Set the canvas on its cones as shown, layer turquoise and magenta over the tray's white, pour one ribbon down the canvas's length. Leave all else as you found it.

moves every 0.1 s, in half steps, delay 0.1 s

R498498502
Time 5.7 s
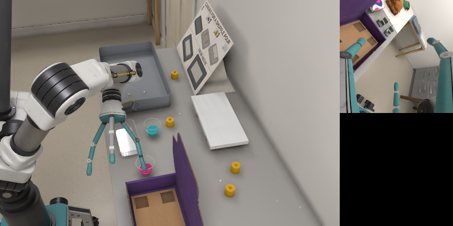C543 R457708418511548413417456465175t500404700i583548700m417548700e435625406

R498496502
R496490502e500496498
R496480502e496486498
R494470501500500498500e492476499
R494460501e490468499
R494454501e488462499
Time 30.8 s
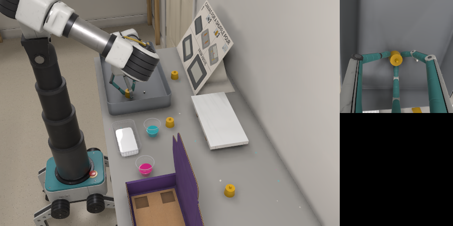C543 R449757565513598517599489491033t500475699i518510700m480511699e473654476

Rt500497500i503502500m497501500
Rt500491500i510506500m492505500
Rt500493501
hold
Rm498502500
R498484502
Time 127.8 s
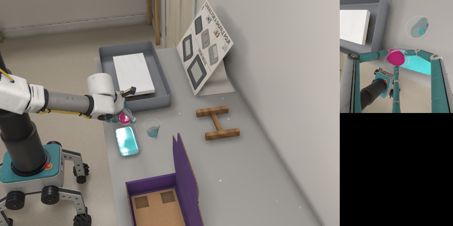C543 R452737503514585551494552415051t500468699i527516699m472516699e377632423

R501496476543502494500
R500494484541500494500
R497494488539500496500i487491497
R497494490539500496500
R499494490539502496500t500512498i485491496m516491496
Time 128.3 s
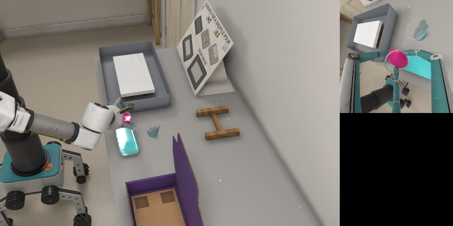C543 R453736500515567573495574433051t500468699i527516699m472516699e370639421

R497496490538502498500
R497496490536502498500
R497496488536500498500
R497496490537500496500
R497498490537500496500
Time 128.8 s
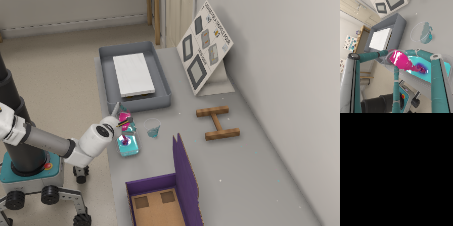C543 R453734498517547587495588453051t500469699i527516699m473516699e367647423

R497498490536500498500
R497500490536500498500
R497500490536500498500
R497500492536500498500
R497500492536500498500
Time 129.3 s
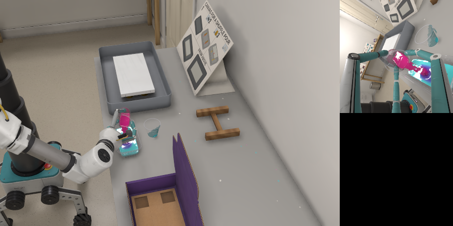C543 R453733496517522596497597478051t500469699i527516699m473516699e369661432

R497500494532500499500
R496500496524500499500
R496498500
hold
hold
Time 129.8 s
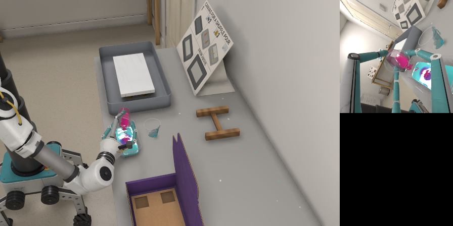C543 R453732495517505598498600495050t500469699i527516699m473516699e372670442

hold
hold
hold
hold
hold
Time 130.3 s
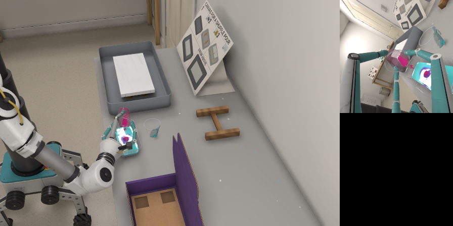C543 R453732495517505598498600496050t500469699i527516699m473516699e372670442

hold
hold
hold
hold
R494494503
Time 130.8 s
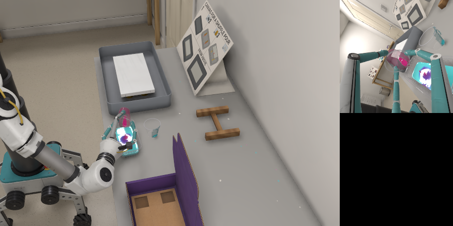C543 R453732495517505598498600495050t500469699i527516699m473516699e372670442

hold
hold
hold
hold
hold
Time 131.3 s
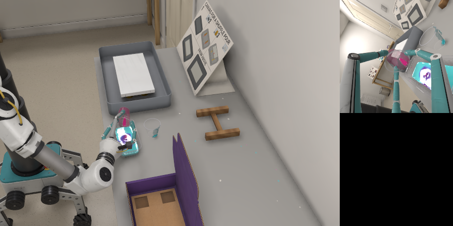C543 R453732495517505598498600495050t500469699i527516699m473516699e372670442

R496496504498500500500
R495496506490500501500
R497494508480500502500e492460461
R497494512468500503500e486436438
R497492514458500502500
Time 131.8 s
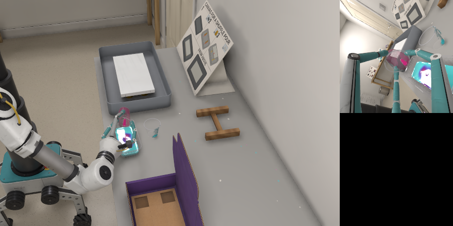C543 R453732495517508598498600492050t500469699i527516699m473516699e371667439

R496492518452502501500
R496492518448502500500
R496492520445500502500
R498494520445500502500
R500494520445500502500
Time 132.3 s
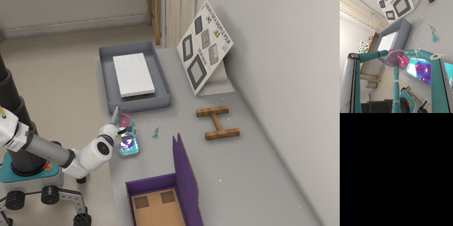C543 R453734498517538591496593463050t500469699i527516699m473516699e367651426

R498498520445500502500
R498496520443500502500
R498496520443500502500
R499492524445500502500
R501488528445500502500
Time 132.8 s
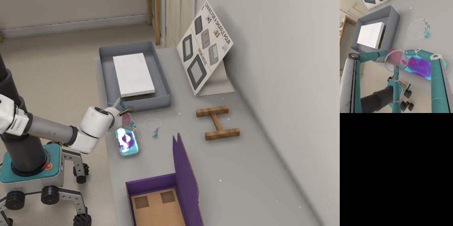C543 R453736500516570569494571429050t500469699i527516699m473516699e371636421

R501484532445500502500
R500480534443500502500
R500480534443500502500
R503480530443500502500e576468544
R505482525444498500500
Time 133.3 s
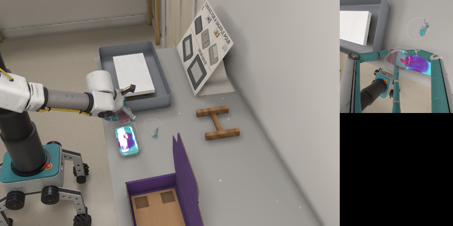C543 R452735504514589544494545411050t500469699i527516699m473516699e379630424

R511484511444494500500
R520490482450484497500
R527496451460474494500
R534504423469464493500
R536508407477458492500
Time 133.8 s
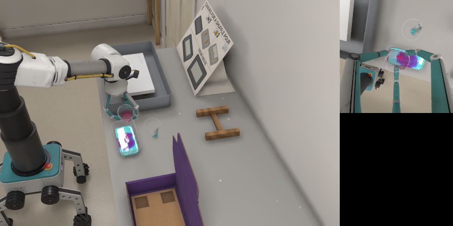C543 R455734503513598514500514401050t500469699i527516699m473516699e392626432

R539510400479454492500
R539510396479454492500
R539510396479454492500
R539510396479454492500
R539510398479454492500e491494491
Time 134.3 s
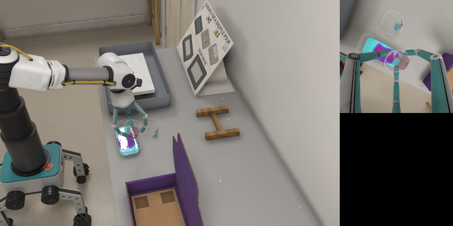C543 R464736481516599502532497405050t500469699i527516699m473516699e389625429

R539512398479454492500
R537510399477456492500
R534514403479460492500
R527530420481466494500
R520550440485474494500
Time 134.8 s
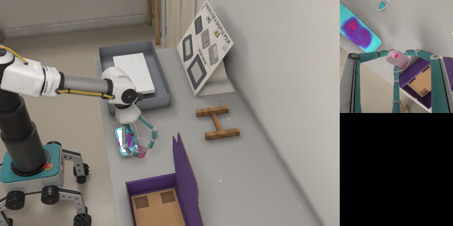C543 R471739463521598495555484418050t500469699i527516699m473516699e388624428

R512562465
R506564485
R501546494
R498526500
hold
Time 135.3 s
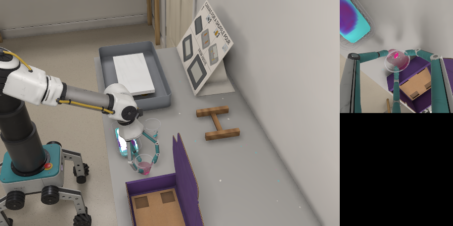C543 R474750455524597491564478426050t500469699i527516699m473516699e389629431

hold
R496498504
hold
hold
hold
